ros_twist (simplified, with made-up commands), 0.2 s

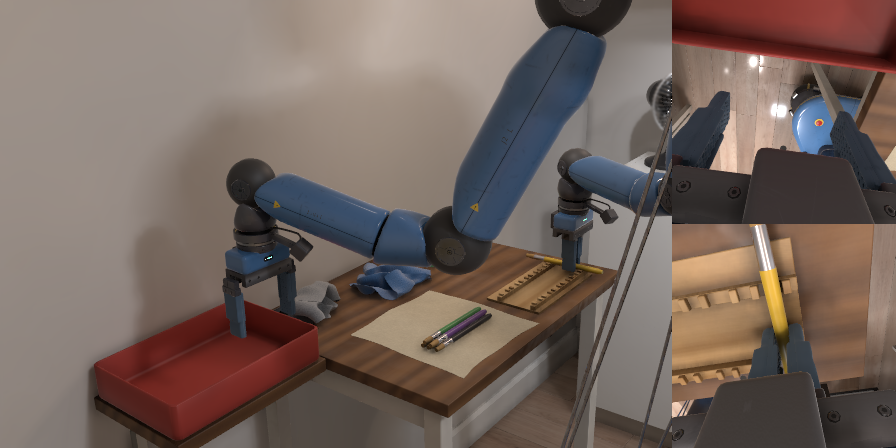R 381 -363 25, 0 0 -100, 5 -100 0, 11. L 504 409 156, 0 0 -100, 0 -100 0, 94. Base. Camera -393 1121 702, 67 -66 -33, -71 -70 -5

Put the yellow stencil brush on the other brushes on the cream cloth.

right_twist: {linear: {x: -0.003, y: -0.003, z: 0.045}, angular: {x: 0.00, y: 0.00, z: 0.00}}
right_gripper: {position: 0.009}
left_twist: {linear: {x: 0.000, y: 0.000, z: 0.000}, angular: {x: 0.00, y: 0.00, z: 0.00}}
left_gripper: {position: 0.094}
cmd_vel: {linear: {x: 0.000, y: 0.000}, angular: {z: 0.00}}
